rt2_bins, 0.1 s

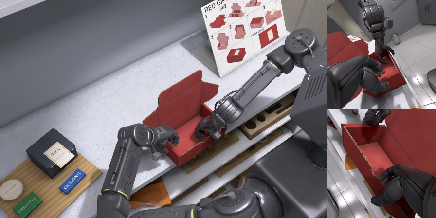R 421 -41 872, -24 -7 -97, 92 31 -25, 49, tips 12 8 105, 18 70 105, 3 70 105, -11 71 102, -23 72 92. L 442 113 939, -11 -17 -98, -18 97 -15, 24, tips 13 -21 105, 18 -57 105, 4 -57 105, -10 -58 102, -24 -59 92. Base. Camera -92 536 2021, 49 -36 -79, -59 -81 1

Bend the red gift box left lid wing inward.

0 128 128 128 128 128 128 80 128 128 128 128 128 128 128 128 128 128 128 128 128 128 128 129 139 130 119 120 144 178 128 128 128 128 128 128 128 128 128 128 128 128 128 128 128 128 128 128
